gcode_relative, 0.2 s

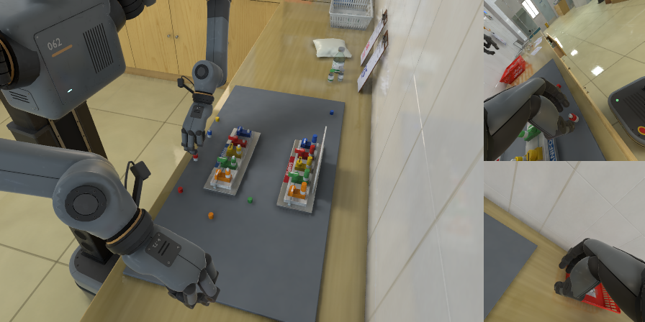R 611 -352 250, 1 1 -100, 100 3 1, 28, tips 17 24 123, 25 68 125, 6 69 124, -13 40 67. L 329 123 69, 0 0 -100, -13 99 0, 28, tips 17 -25 123, 26 -69 124, 6 -69 125, -13 -40 67. Base. Camera 786 -545 755, -29 66 -69, 92 40 0

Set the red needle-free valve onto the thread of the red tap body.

T1 G91 G1 X0.0 Y0.0 Z0.0 A0.0 B0.0 C0.0 S27.7
T2 G91 G1 X0.4 Y-0.9 Z-1.3 A0.0 B0.0 C0.0 S28.2
